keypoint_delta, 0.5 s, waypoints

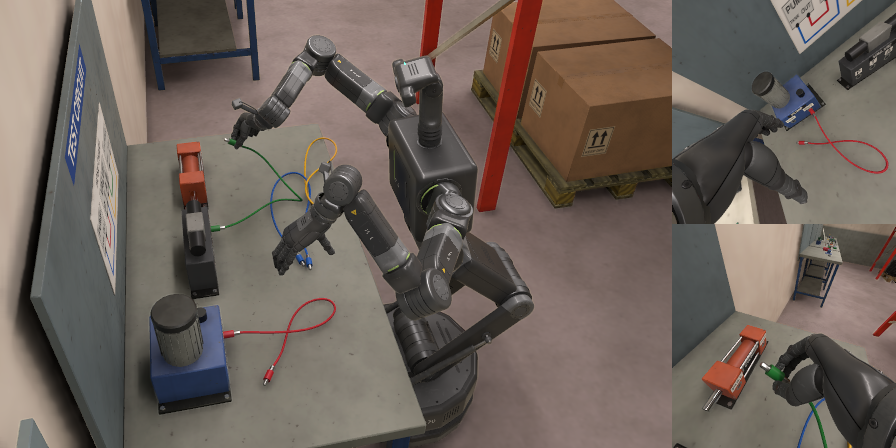R -291 1201 1692, -48 87 -10, -22 0 98, 11, tips 15 33 124, 23 61 125, 7 57 125, -10 42 56, -22 42 51. L -57 1072 1070, 12 99 3, 97 -12 22, 96, tips 15 12 123, 21 -106 124, 4 -106 125, -13 -107 122, -28 -104 102. Base. Camera 2264, 1 67 74, 100 -1 0

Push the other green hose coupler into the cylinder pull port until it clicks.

R490615498564526526569526505t502523492i498489496m499490495r500500500l500500500 L500500500501500500501500500 B500500500
